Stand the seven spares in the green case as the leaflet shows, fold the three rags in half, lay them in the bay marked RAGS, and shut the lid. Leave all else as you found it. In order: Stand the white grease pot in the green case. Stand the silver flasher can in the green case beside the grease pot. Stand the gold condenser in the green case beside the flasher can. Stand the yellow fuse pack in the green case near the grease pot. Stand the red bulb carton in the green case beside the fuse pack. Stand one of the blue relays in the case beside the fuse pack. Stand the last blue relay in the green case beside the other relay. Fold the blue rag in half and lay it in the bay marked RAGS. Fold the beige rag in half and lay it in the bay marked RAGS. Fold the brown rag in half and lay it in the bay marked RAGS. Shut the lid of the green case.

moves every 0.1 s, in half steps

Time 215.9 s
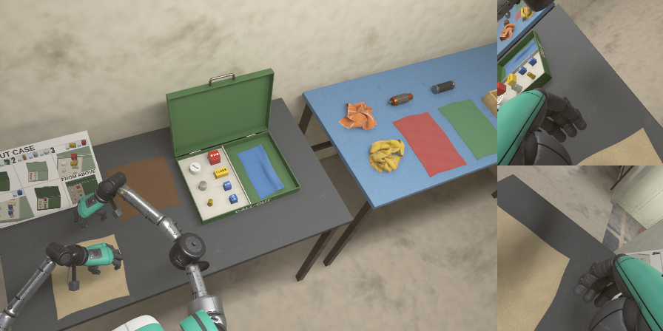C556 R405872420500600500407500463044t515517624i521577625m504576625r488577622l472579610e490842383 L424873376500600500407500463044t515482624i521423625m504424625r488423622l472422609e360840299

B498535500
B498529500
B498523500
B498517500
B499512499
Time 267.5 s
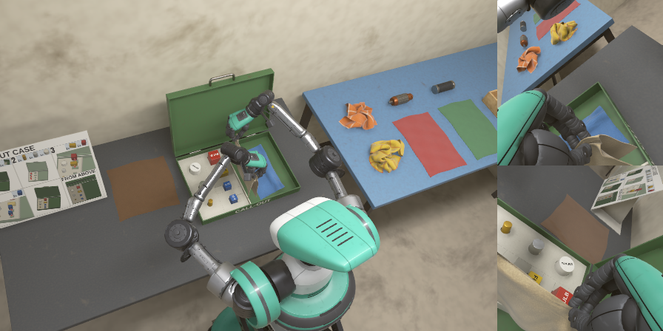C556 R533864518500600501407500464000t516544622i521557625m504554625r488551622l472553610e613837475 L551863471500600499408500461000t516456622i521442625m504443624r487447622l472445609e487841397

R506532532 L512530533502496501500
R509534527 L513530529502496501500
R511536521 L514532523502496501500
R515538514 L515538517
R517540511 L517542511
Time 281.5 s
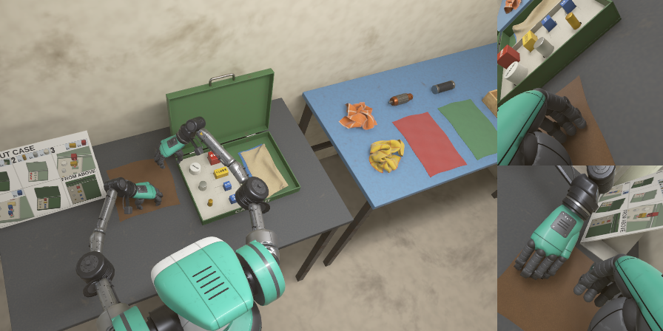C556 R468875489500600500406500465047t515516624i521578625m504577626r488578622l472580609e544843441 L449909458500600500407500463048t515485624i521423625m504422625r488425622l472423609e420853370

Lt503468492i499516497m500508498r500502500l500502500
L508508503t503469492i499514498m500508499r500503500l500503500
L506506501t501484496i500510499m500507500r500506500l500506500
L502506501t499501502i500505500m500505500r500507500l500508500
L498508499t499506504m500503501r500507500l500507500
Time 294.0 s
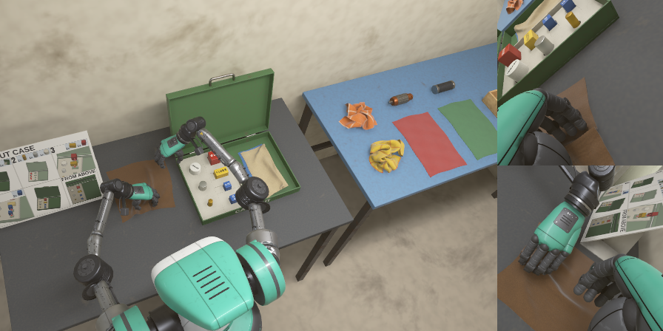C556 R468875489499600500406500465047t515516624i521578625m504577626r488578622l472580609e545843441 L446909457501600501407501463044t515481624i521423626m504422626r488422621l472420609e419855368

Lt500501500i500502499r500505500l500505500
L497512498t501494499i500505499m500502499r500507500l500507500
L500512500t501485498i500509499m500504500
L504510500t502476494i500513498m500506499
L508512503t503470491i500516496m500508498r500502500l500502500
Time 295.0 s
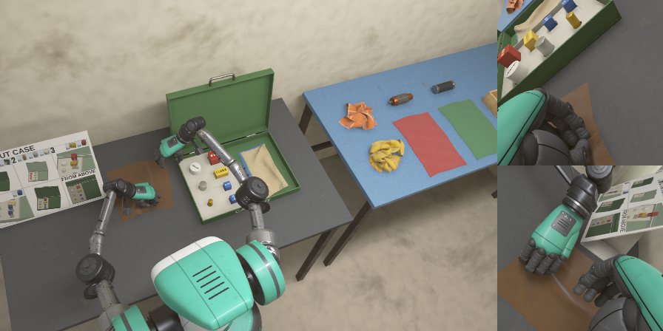C556 R468875489500600500406500465047t515516624i521578625m504577626r488578622l472580609e545843441 L448909458501600501407501463001t517453618i521439623m504436623r488436622l472433609e420856369

Lt499509504i500500501m500500501r500503500l500503500
Lt499507503r500503500l500503500
Lt500505502i500499501m500500501r500503500
Lt500505501
Li500498501
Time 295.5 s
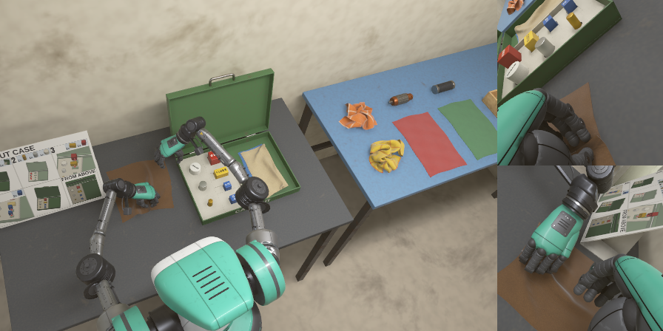C556 R468875489500600500406500465047t515516624i521578625m504577626r488578622l472580609e544843441 L448909458501600501407502463009t516462622i521440624m504437624r488441622l472439609e420856369

Lt499505502l500501500
hold
hold
L495512497498500499500t500499500i500501500m500501500r500501500
L495510497499500497500t500493497i500504499m500503499l501501500
L493508496500500496500t501489496i500507498m500505499
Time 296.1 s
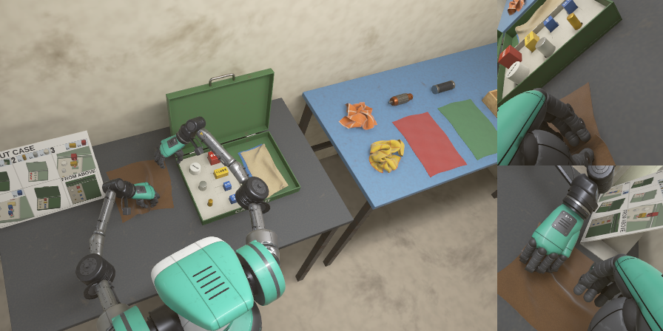C556 R468875489500600500406500465047t515516624i521578625m504577626r488578622l472580609e544843441 L448909458502600501407503463008t516462623i521440624m504437625r488442622l472440609e420856369

hold
L492506495501500498500
L493506496501500498500t500496499i499507499r500501500l500501500
Lm500502500
L495508497i500508498r500502500l500501500
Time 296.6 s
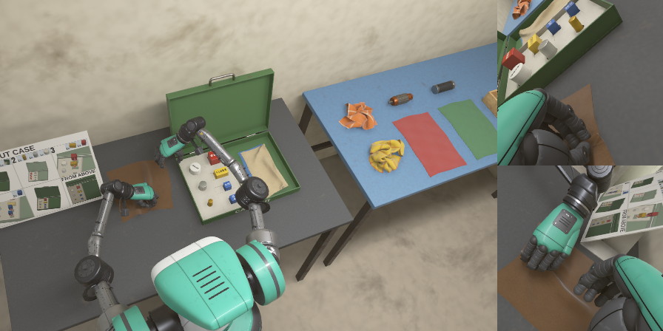C556 R468875489499600500406500465047t515516624i521578625m504577626r488578622l472580609e544843441 L448909458505600503407506463000t516455621i521441625m504441624r488443622l473441609e419857368

Lt501495498i500509497m500503499r500502500l500502500
Lt501494498r500502500
hold
L495508497l500501500
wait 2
Li500510497
L498500499500500500500
Lr500501500
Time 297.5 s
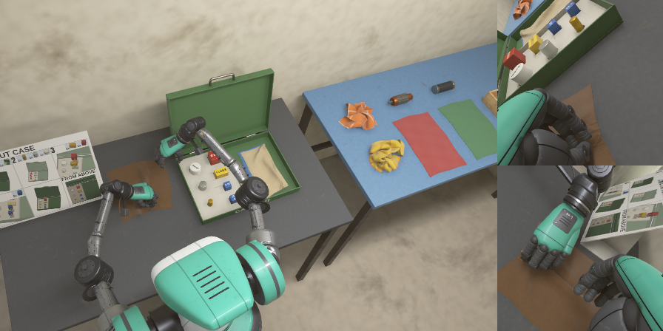C556 R468875489500600500406500465047t515516624i521578625m504577626r488578622l472580609e544843441 L448909458505600503407506463000t516455621i522442625m504443624r488445622l473444609e419857368

L498498499499500502500i499509497m501502500
L499492497t500493497
L502486497i499509497l500501500
L504484493
L504484490
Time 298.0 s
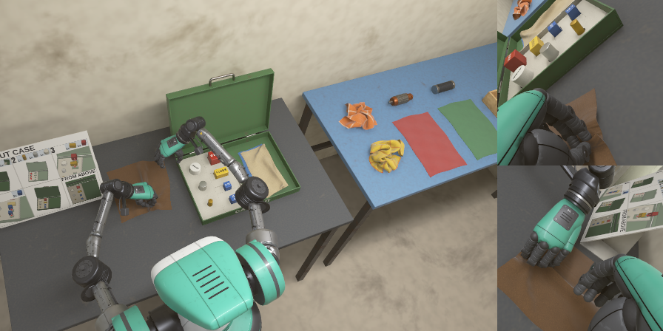C556 R468875490500600500406500465047t515516624i521578625m504577626r488578622l472580609e544843441 L448906457504600502407505463000t516455621i521442625m505444624r488446622l472445609e418856367

L504488486497500501500r500501500
L508490484497500505500
L511490479496500507500i499509497
L514490474496500507500
L513492468m500502499
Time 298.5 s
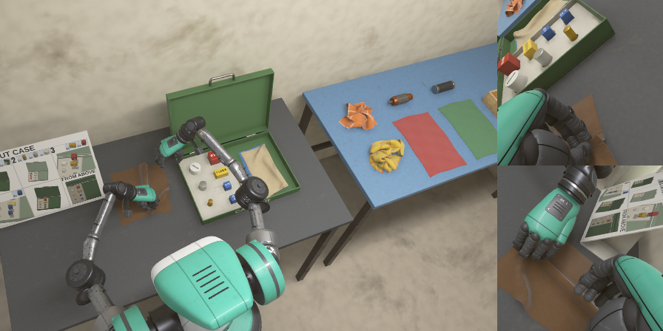C556 R468875490500600500406500465047t515516624i521578625m504577626r488578622l472580609e544843441 L450904452500600500407500463000t516455621i521442625m505444624r488447621l472445609e413856364

L513496468t501492497
L511498467
L514498466
L514498466i500510497
L514500466e477498476
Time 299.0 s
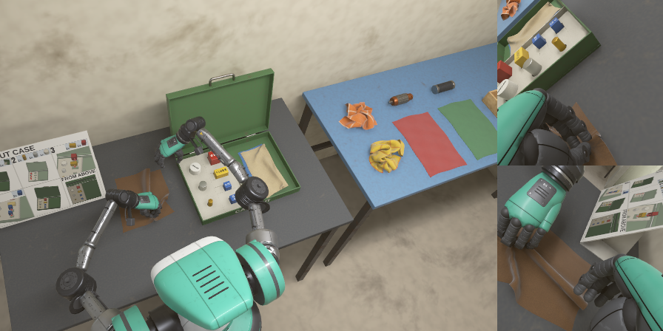C556 R468875490500600500406500465047t515516624i521578625m504577626r488578622l472580609e544843441 L453904443500600500407500463000t516455621i521442625m505445624r488447621l472445609e407857358

L514500466l500501500
L514498466
L514500466t501491497
L514500466
L515500465r500501500
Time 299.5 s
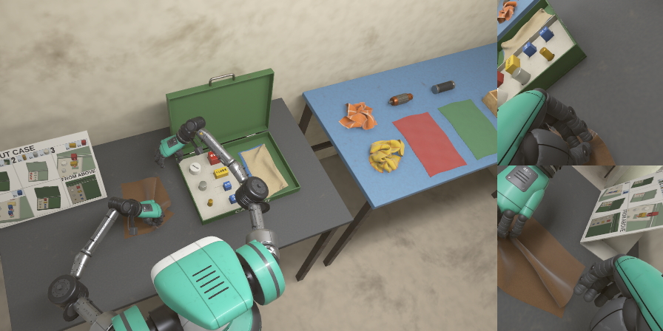C556 R468875490500600500406500465047t515516624i521578625m504577626r488578622l472580609e544843441 L457904434500600499407500463000t516455622i522443626m505445624r488447621l472446609e402858352

L514498466
L512500470i498510496
L510500476
L507500481
L505498489
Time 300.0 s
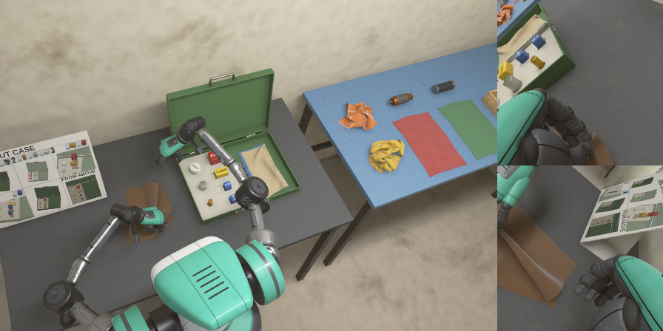C556 R468875489500600500406500465047t515516624i521578625m504577626r488578622l472580609e544843441 L460904428500600499407500463000t515455622i521442626m504445624r488448621l472446609e399858347

L501498494m500502500
L501500498499500502500
hold
Li500511496l500501500
Lm500502499
Lt501491496
L501498498
hold
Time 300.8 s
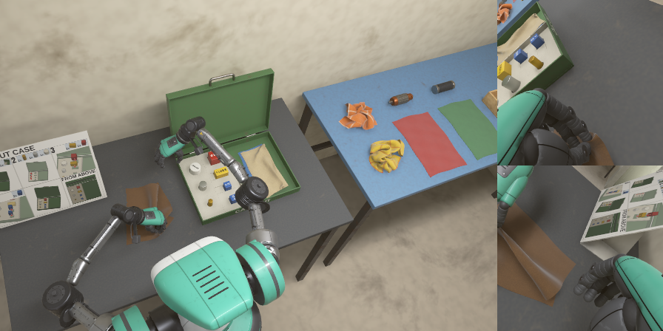C556 R468875489500600500406500465047t515516624i521578625m504577626r488578622l472580609e544843441 L460904428499600499407499463000t516455622i521442626m504445624r488448621l472447609e399858347

L500498500
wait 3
R492510490t500499500i500501500m500501500r500501500
R483524482t500498500i500502500m500502500r500502500l500502500
R472538473
R466544467500502500500t500498500i500502500m500502500r500502500l500502500
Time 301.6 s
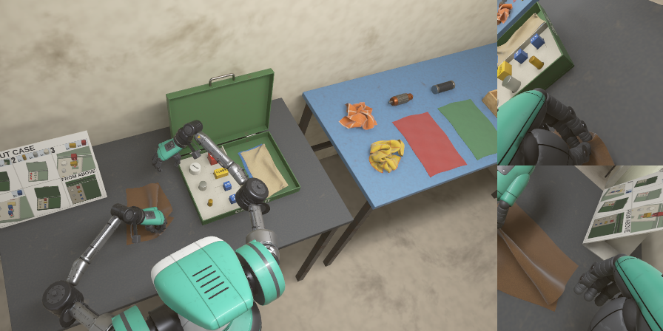C556 R465879487500600500406500465050t515515624i521579625m504579626r488579621l472582609e545846441 L460904428499600499407499463000t516455622i521442626m504445624r488448621l472447609e399858347

R464548463t500498500r500502500
R464548463499502502500t500498500i500502500m500502500r500502500l501502500
R466548464t500498500i500502500r500502500
R465546466m500502500r500502500
R471546470l500501500
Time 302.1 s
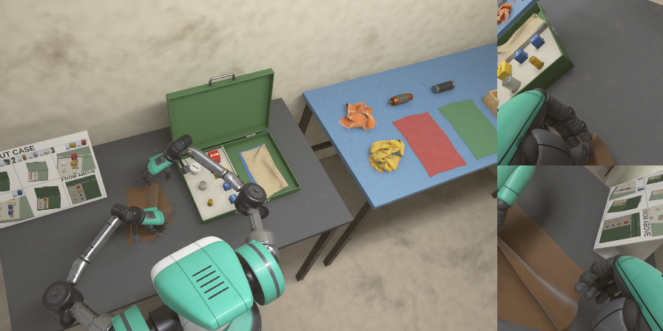C556 R456891478499600500406499466055t515512624i521582625m503582626r487582621l473584609e544853440 L460904428499600499407499463000t516455622i521442626m504445624r488448621l472447609e399858347

R477544476t500499500
R485542483
R487538487
R489536491
R493530493
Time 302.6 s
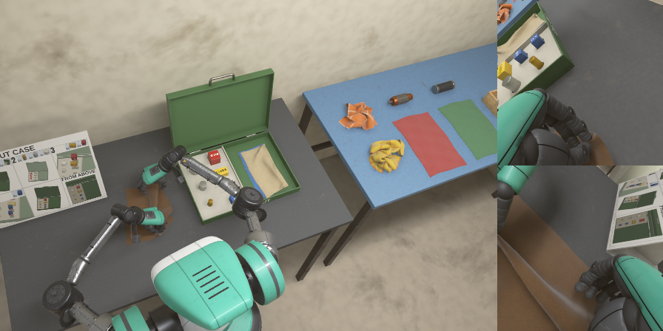C556 R451902473499600500406499466056t515511624i521582625m503582626r487583621l473585609e542857438 L460904428499600499407499463000t516455622i521442626m504445624r488448621l472447609e399858347

R494522494
R498516496
R498508499
hold
hold
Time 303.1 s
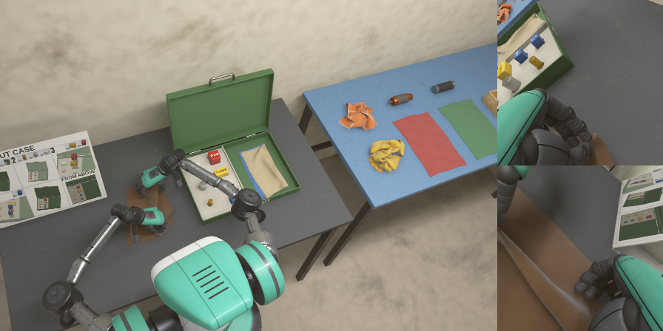C556 R450906473499600500406499466056t515511624i521582625m503582626r487583621l473585609e541859438 L460904428499600499407499463000t516455622i521442626m504445624r488448621l472447609e399858347

hold
R499504497
R498512496
R497516498
R498512499
R498510499
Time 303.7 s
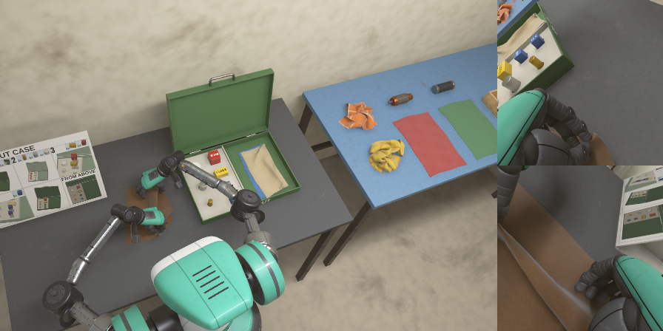C556 R450908472499600500406499466056t515511624i521582625m503582626r487583621l473585609e541860437 L460904428499600499407499463000t516455622i521442626m504445624r488448621l472447609e399858347

R500508500
R501508498
Rm501500500
hold
R502508501
hold
Rt501501501m500501500
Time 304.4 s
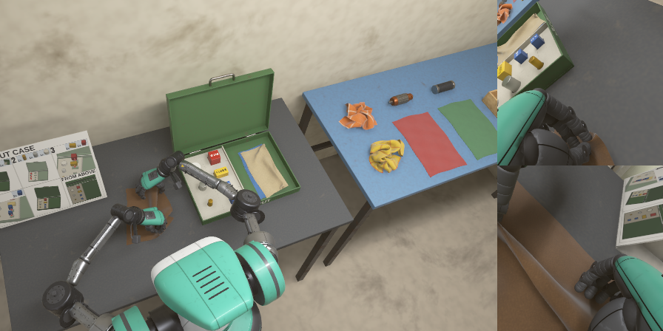C556 R450909472499600500406499466056t515511624i521582625m504582625r487583621l473585609e541860437 L460904427499600499407499463000t516455622i521442626m504445624r488448621l472447609e399858347

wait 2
Rt501501500
R503510499497502501500t501498500i500503500m500502500r500503500l500502500
R504508500
R509508501499504502500t501495500i500505500m500505500r500505500l500504500
R511508502t502494500r500503500
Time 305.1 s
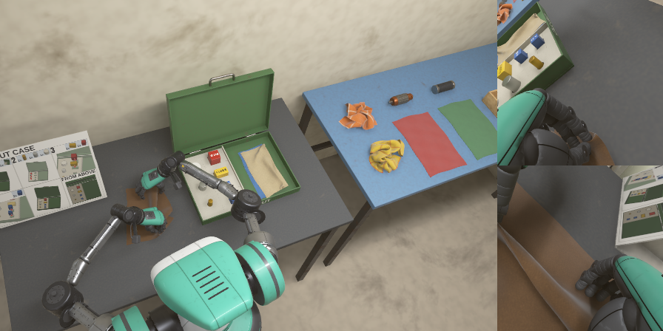C556 R450909472499600500405499468060t514511625i521586625m504586625r487587622l472589609e541860437 L460904428499600499407499463000t516455622i521442626m504445624r488448621l472447609e399858347

R512508500499504502500t502491500i500504500m500504500r500504500l500503499
R513508501497504501500t503488500i500504500m500503500r500503500l500503499
R513508501498504499500t503487499m500503500
R512510503500504500500t503484499i500504500m500504500r500504500l500504499
R512508503499504502500t503485499 L502500501
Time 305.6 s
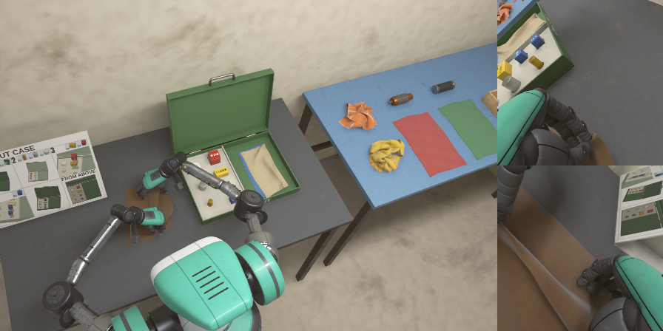C556 R452909472499600500405499470072t515505625i521592625m504592625r487592622l472594607e544860437 L460904427499600499407499463000t516455622i521442626m504445624r488448621l472447609e399858347

R514508504497504501500t503482498i500504500m500505500r500505500l500503499
R515508502497504501500t503484498i500504500l500503499
R512508503499504502500t502485497i500505500m500505500r500505500l500505498
R511508502500504500500t501489497i500505500m500505500r500505500l500505498
R511508502500504500500t500492497i499504500m500505500r500505500l500504498
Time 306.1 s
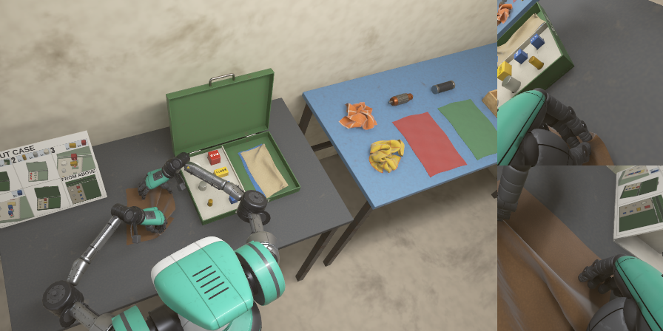C556 R454909473498600500404498473096t517485622i521600625m504600625r487600622l472599605e547861437 L460904428499600499407499463000t516455622i521442626m504445624r488448622l472447609e399858347

R511508502500504500500t499493497i499503500m500507500r500505500l500504498
R509506501498504499500t499497499i500503500
R509506501498504499500t499501500i500504499m499506500r500504500l500504498
R507508500498504499500t499505502i500504499m499506500r500503500
Rt499506502i500503499
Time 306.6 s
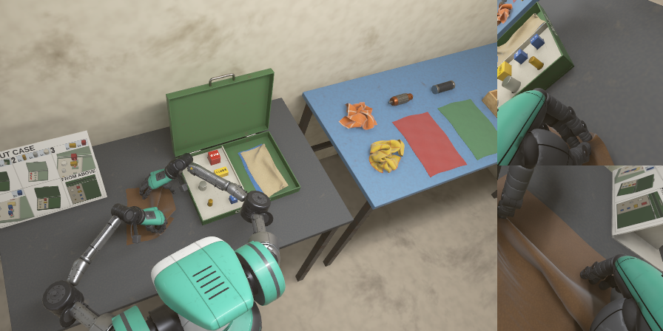C556 R456909473497600499403496476096t516484621i521605624m505607625r487606622l472604603e550862437 L460904428499600499407499463000t516455622i521442626m504445624r488448622l472447609e399858347

Rt498505502
R502506501t498504502i500501500
Rt500504502
hold
R497500501t500504501
R497498501502500497500t500504501m499502501
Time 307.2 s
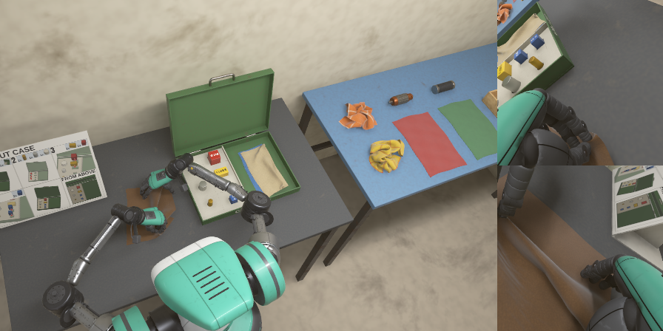C556 R456909473497600499403497476096t516486622i521606624m504608625r487606622l472604602e550862437 L460904428499600499407499463000t516455622i521442626m504445624r488448622l472447609e399858347

R498496499503502495500t500504501m499501501
R498494499501502494500t500503501m499498500
R498494499i500497501m499495500r500498500l500499501
R497496501m500494500
R497498501t499502501i500495501m501494500r500495500l500497502
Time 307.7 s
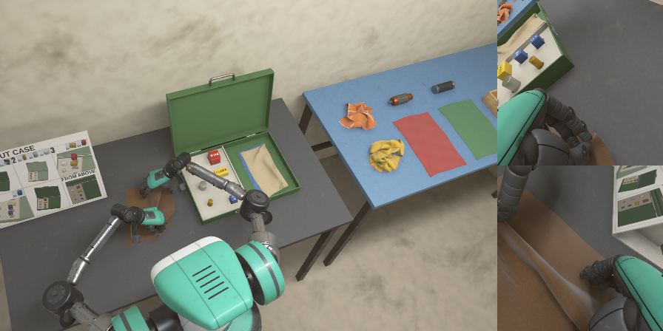C556 R456908473501600500403501477096t516491624i521604625m503605626r487605622l472603603e549860438 L460904428499600499407499463000t516455622i521442626m504445624r488448622l472447609e399858347

R496498500t499503501i500498501m501501500r500495500
Rt500511502i500495501m501500500r500495500l500496502
R496500500t500502500i500497500m500498500r500499500l500499501
R496500500t500502500i500496500m500496500r500496500l500497501
R496500500t500500499i500498500m500496500l500498501
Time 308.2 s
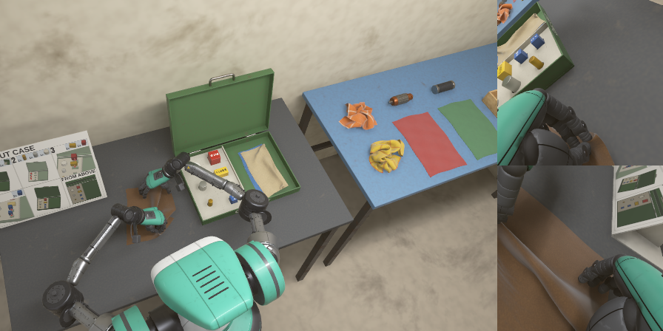C556 R455908473501600500403501477088t515496625i521597626m504601626r487599622l472598606e548860438 L460904428499600499407499463000t516455622i521442626m504445624r488448622l472447609e399858347

R496500500t500503500i500496500m500496500r500495500l500499501
Rm500496500r500496500
R496500500t500503500i500497500m500496500r500495500l500496502
Ri500497500m500495500r500496500l500496502
R496498500m500495500r500495500l500495502
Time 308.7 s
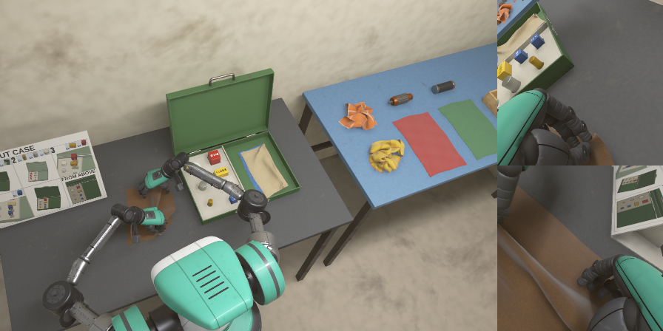C556 R453908473501600500403501477077t515501625i521592626m504595625r487591622l472593608e547860438 L460904428499600499407499463000t516455622i521442626m504445624r488448622l472447609e399858347

R496498500t500502500i500497500m500495500l500496501
R496500500t499508500i500497500m500495500r500495500l500495501
R497500498m500495500
R497500498t500508500i500493500m500495500r500495500l500496500
R496500500t500502500i500497500m500495500
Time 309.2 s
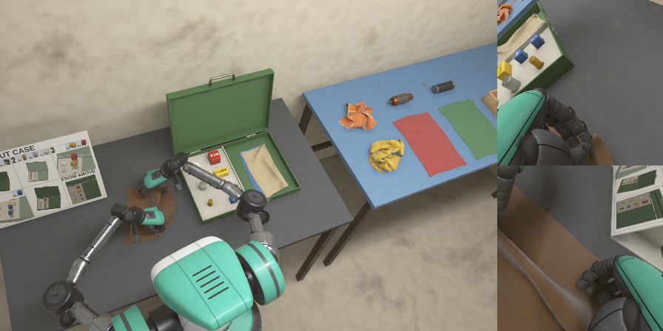C556 R452908473501600500403501477063t515509625i521587626m504587626r487584622l473586609e546860438 L460904428499600499407499463000t516455622i521442626m504445624r488448622l472447609e399858347

R496500500t500502500i500493500m500495500r500495500l500496500
R496500500i500496500m500495500l500497500
Rt500507500m500495500r500495500l500495500
R497500501t500502500i500495500m500495500
R497500501t500506500m500495500r500495500l500496500
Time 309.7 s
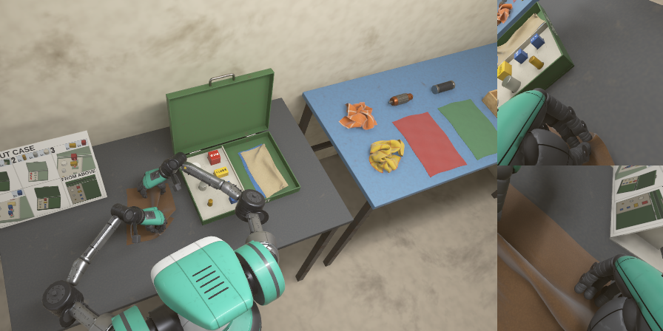C556 R451908473501600500403500477051t515514625i521580626m504580626r487578622l473579609e545860438 L460904428499600499407499463000t516455622i521442626m504445624r488448622l472447609e399858347

R496500500i500494500m500494500r500496500l500497500
R496502500i500493500m499494500r500495500l500495500
Rt500505499m499494499r500496500
R497502501t500506499i500494499m500494499r500495500l500495500
R496502500m500495500l500496500
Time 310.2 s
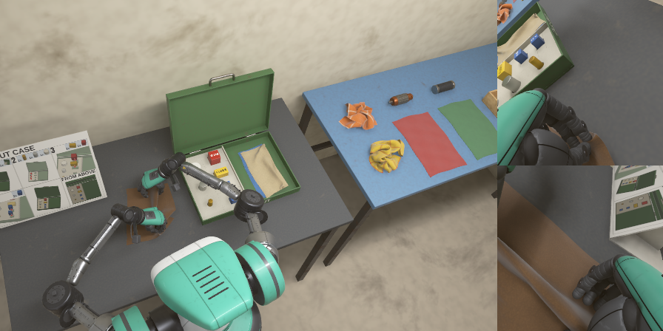C556 R450909473500600500403500477036t515521624i521572626m504571625r487570622l472573609e544860437 L460904428499600499407499463000t516455622i521442626m504445624r488448622l472447609e399858347

Rt500504500i500493499m500496500r500495500l500495500
R496500500t500504500i500495500m500496500l500496500
Rt500504500m500496500
Rt500505500
Rt500506499i500497500r500497500l500497500
